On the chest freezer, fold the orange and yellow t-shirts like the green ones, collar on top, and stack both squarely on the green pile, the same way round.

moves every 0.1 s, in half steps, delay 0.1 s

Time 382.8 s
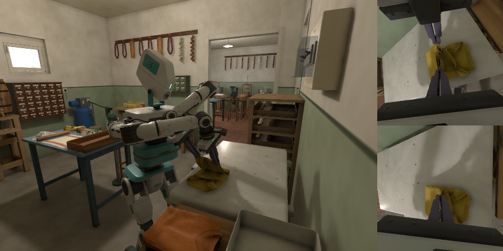C513 R536601470529591530442542430004e444550432 L513600488555583503442541429004e529512528

R523500531500490500500 L518500524502492501500 B500500479
R521500529500490500500 L516500523502492501500 B500500480
R522500527500492500500 L515500521501492498500 B500500481
R520500526500494500500 L516500519501492498500 B500500482
R518500526500494500500 L514500518500492500500 B500500483
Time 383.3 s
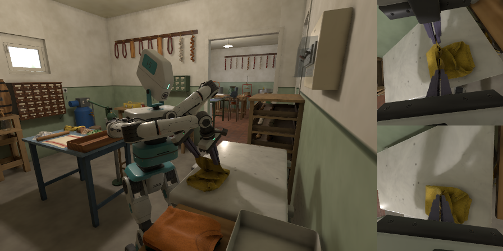C513 R536601470529591530442541429004e443550437 L513600488556583504443542430004e531512525

R518500524501492498500 L514500518500492500500 B500500485
R518500524501492498500 L514500518500494500500 B500500486
R515500521500494500500 L512500518500494500500 B500500488
R514500518500496500500 L510500515500494500500 B500500489
R512500516500496500500 L509498513500494500500 B500500491
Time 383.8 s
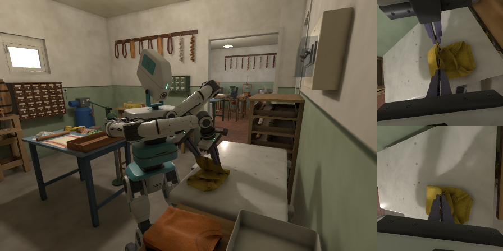C513 R537601471529591530443541429004e443550441 L514600489555583504443542429004e533511523

R511500513500496500500 L508500510 B500500493
R511500513500496500500 L508500508500496500500 B500500495
R508500510 L506500508 B500500496
R506500508500498500500 L505500505
R505500505 L501500502500498500500
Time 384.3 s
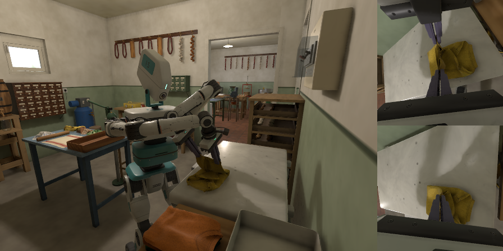C513 R538602472528591530444541428004e444550444 L515600490555583505444541428004e535511522

R505500505500498500500 L501500502
L501500502
L501500502
hold
hold
R500502500 L498502499
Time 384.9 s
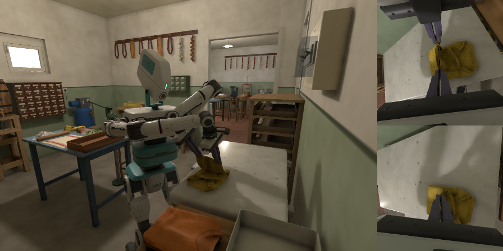C513 R538602473528591531445541428004e446550445 L515600491555583505445541428004e535511523

R499504498502498499500 L497504497502498499500
R494508492503498497500 L492508490
R488512484503500497500 L488512484503500497500
R483516479505500497500 L485516479505500495500
R482520476505500497500 L484520477505500495500
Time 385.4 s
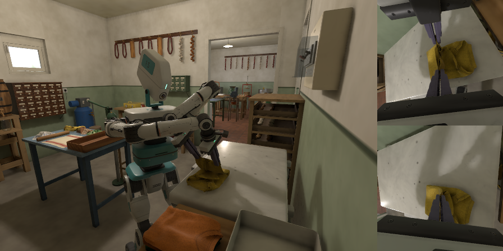C513 R536604470530590533446544428004e442553441 L513603488557582508446545428004e531513517

R484522477505500495500 L484524477505500497500
R484524477505500495500 L484524477505500497500
R483526479507500496500 L483524479505500497500
R485526479507500496500 L485526479505500495500
R486526482505500497500 L486526482505500495500
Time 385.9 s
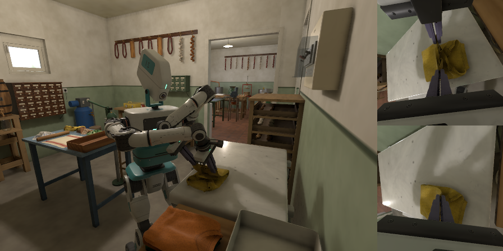C513 R532610464533586538448550431004e436558436 L509609482560579512448550431004e524518509

R486526484505500497500 L486526484505502497500
R488528484505500495500 L488528484503502497500
R489528487505500495500 L490528485503500497500
R491524487503500497500 L491524487505500497500
R494520490502500499500 L494520492505500497500
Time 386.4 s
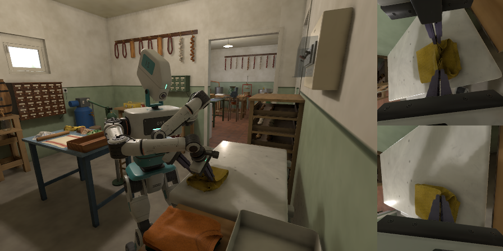C513 R528618460536583542450556433004e429565433 L505617478563576516450555433004e517525502

R495514495502500499500 L495514495
R497510497 L497508497
hold
L500502500
hold
hold
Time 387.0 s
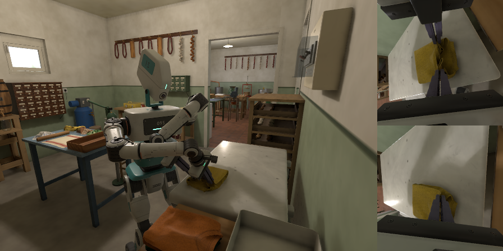C513 R528621459537582543451557434004e428568432 L504619477563575517450557434004e514528499

hold
hold
hold
L500500500501500498500
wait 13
R500504500502500499500 L500504500
R500508500 L500510500502500499500
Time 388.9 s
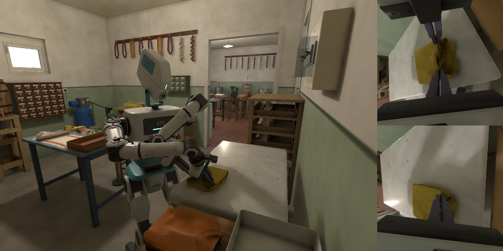C513 R528621459537582543451557434004e428568432 L504620477564575517451557434004e514528499

R501512498503500497500 L501514498
R499514498503500497500 L499516498503500497500
R498512499503500497500 L498514499505500497500
R500508500502500499515 L499510502502500499516e504518493
R505502505 L503502505
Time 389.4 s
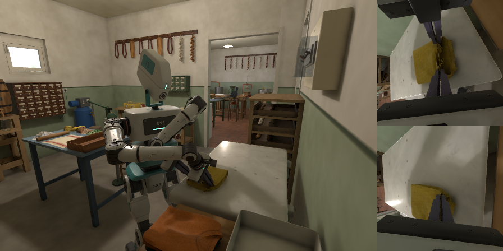C513 R527624459539580545452560436004e426571432 L504623476566573519452560436004e512531497

R508494510500500500523 L508494508500500500524
R506490510 L506492508
R505492505500500500510 L504494507500500500508
R505494505 L505494505
R505496505 L505494505
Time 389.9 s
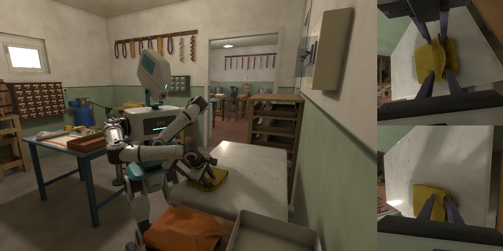C513 R529623460539580546452560436036e427571432 L505622478566573519452560436036e514531498

hold
hold
hold
R497500497 L497500497
R494500492 L494500492
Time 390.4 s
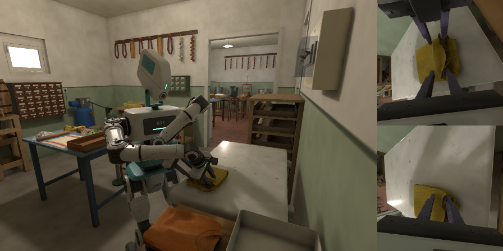C513 R529622461539580546452560436036e428570433 L506621478566573519452560436036e515531498

R490500485 L490500485
R485500479 L485500479
R482498476497500503500 L482500476497500503500
R482496476492500506500 L482496476492500506500
R484494477490500506500 L483494479490500508500
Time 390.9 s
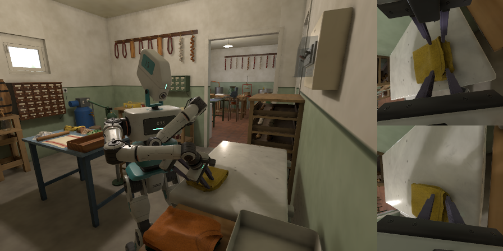C513 R526622456538581544451558435036e425570432 L502621474564574519451558435036e512532497

R485492479492500506500 L485492479490500506500
R486490482492500508500 L487490480492500506500
R488488484492500508500 L488488484492502506500
R491486487492500506500 L491486487492500506500
R492486490493500504500 L492486490492500506500
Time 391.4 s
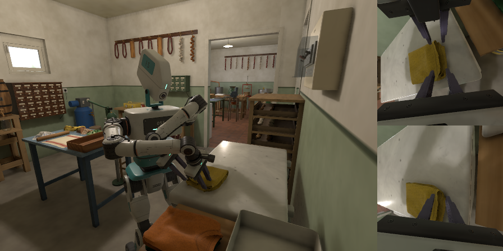C513 R521618451532587537447549430036e425564431 L498618468559580511448549430036e513529498

R495490495495500505500 L496490493495500505500
R497494497497500503500 L497494497
R499498498 L498496499498500501500
hold
L500500500500500500500
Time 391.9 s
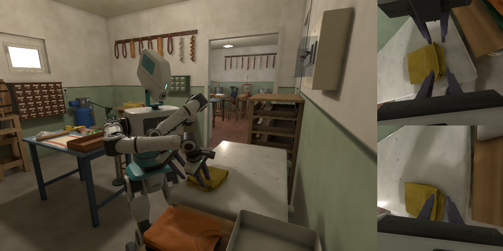C513 R521617449530589534446546429036e425562431 L497616467557582508446545429036e514528499

hold
hold
R499498502 L502498501
R499494502500500500503 L502494501500500500503
R500488500498502501500 L502490501498502501500
R502484501495504505500 L501486502497504503500
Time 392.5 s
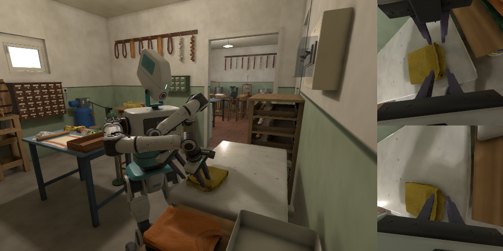C513 R521616450530589534446546429036e425561431 L497616467557581509446545429036e514527500

R503482503491506510500 L505482504491508510500
R505482505486512515500 L509480507486512515500
R507482506483514518500 L509482511483512518500
R506484508483514518503 L511484513485514519500
R508488510483514518500 L516486517485514519500
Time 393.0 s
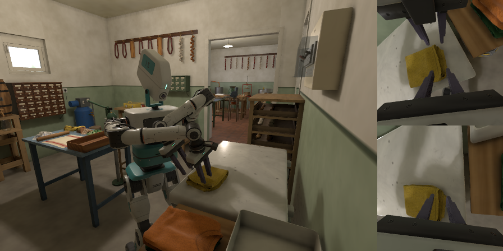C513 R522612451523595523436532430039e431553435 L499611469549587495436532430039e525521507

R509490511483514518500 L519488520485514519503
R511492513483514518500 L521490522483514518500
R512492516485514519500 L524494525483512516504
R514496516485514519500 L527496528485512517500
R514500516483512516503 L527496528485514517500
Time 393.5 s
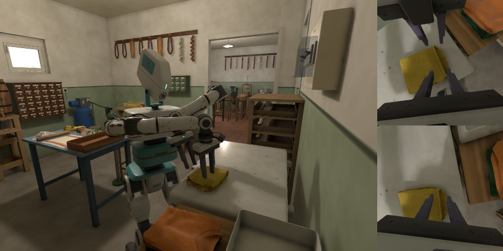C513 R524609454507600505423509436042e444545445 L504608475531592475424508436043e545518524

R514500518486510515500 L526498526488512515500
R510500515489510511504 L523500523490510512503
R506502508492506506500 L516502517493506509500
L509502511495504505500
R502500501 L503502505
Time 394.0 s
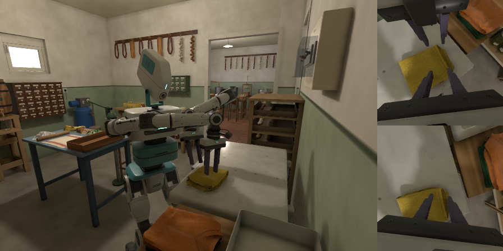C513 R527609458495600492417491444046e456544458 L511608482515591461417490445046e563525546

R502500501500500500500
R500500500
hold
B500500501
B500500509
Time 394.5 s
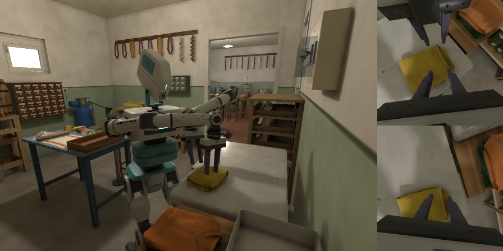C513 R528609458495600492417491444046e456544458 L511608482515591461417490445046e563525546

B500500525
R501500502 L501500502 B500500542
R503500503 L503500503 B500500554
B500500561
B500500564
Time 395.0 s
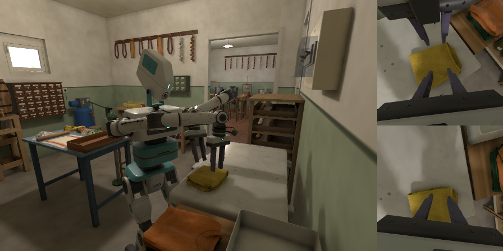C513 R537609469496600492425491435046e466544461 L519608491519591463424490436046e562525561

B500500561
B500500552
B500500539
B500500523
hold
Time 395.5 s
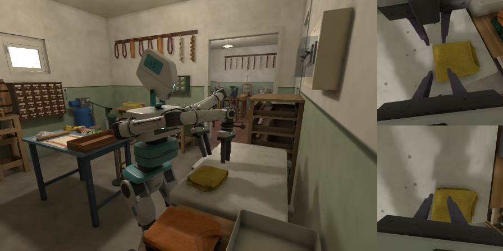C513 R551609491497600491440491421046e484544468 L528608509526591467439489421046e556525586

R499500498 L499500498
hold
hold
hold
R500504500 L500504500
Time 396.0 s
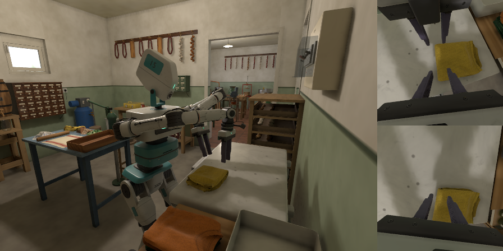C513 R552609492498600491441491420046e485544468 L529608510527591468440490421046e556525587

R500510500 L500508500
R499518502 L499516502
R498524501 L499524502
R498528501498502501500 L500530500
R498532501 L502532501
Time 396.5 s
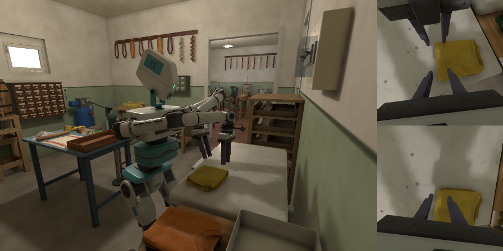C513 R552613493497600491441491420046e485546468 L529612510527591468440490421046e556527586

R499534504 L502534501
R498534501 L500534500
R498532499 L500532500
R500532500 L499532502e506512487
R499532502499500502500 L499530502e504512487
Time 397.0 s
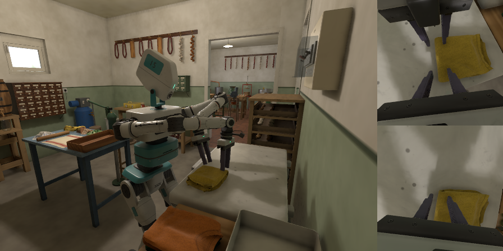C513 R551623493497599490440490420046e486550467 L529621510527591468440490420046e559532582

R499530502 L500530500e506516487
R500528500 L500528500e507516489
R500522500 L500524500e507514491
R500516500 L500516500
R499512502 L500510500
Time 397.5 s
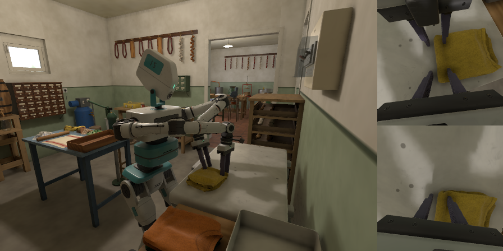C513 R551630493496599490440489420046e486554468 L529629510527591468440490421046e560536579

hold
hold
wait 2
Re501512496
Re498520491
R500506500e500526492
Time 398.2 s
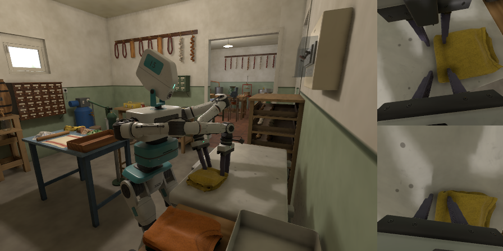C513 R551630493496599489440489420046e487556468 L529629510527591467440489421046e560537579

R498506499500500500500e503520497
R499504498498500501496e501510502 L499502498502500501496
R499506498498500501500e501508502 L497502497
L497502495500500500500
R498504499500500500496
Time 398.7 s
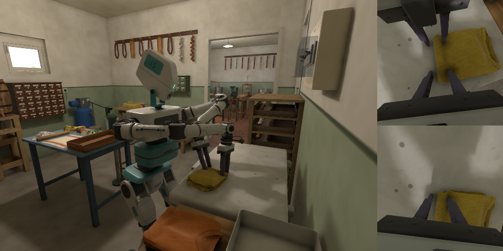C513 R551630493495599487441487421042e487559468 L528629509527591468440489421042e560537577

R498504499 L499502498500500500496
R499506498502500501496 L497502495
R497506497 L497504495502500501496
R497506497502500501496
R497506495 L499502498500500500496
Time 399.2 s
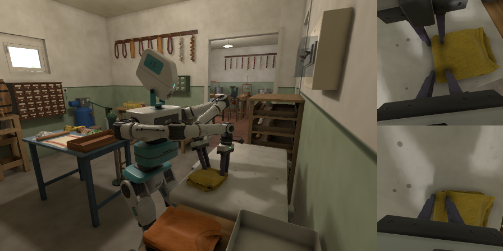C513 R550630492495599487441486421031e487559467 L528629508527591468440489421034e560537576

R499506498501500498496 L497502495
R497506495 L497504495502500501496
R495506495502500501496 L497504495
R494506492 L495504495500500500496
R496508493502500501496 L495504495
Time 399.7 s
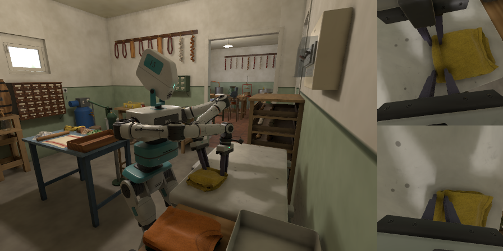C513 R549630491495599487441487421023e486559465 L527629507527591468440489420026e560537574

L499504498502500501496
R501508498500500500496
L500504500502500501496
R500508500500500500496
L500506500500500500496
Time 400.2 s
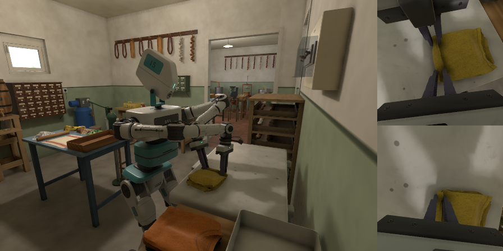C513 R549630490495599487441487421017e486559464 L526629507527591468440489420016e560536573

R501508498500500500496
L502504501502500501497
R500508500502500501497
L500506500500500500497
R500508500500500500497
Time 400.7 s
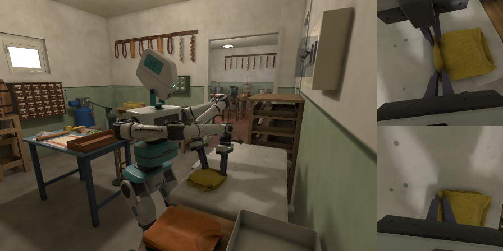C513 R549630490495599487441487421011e486559464 L526629507527591468440490420011e560536573

L502504501502500501497
hold
hold
R501508498502500501497
hold
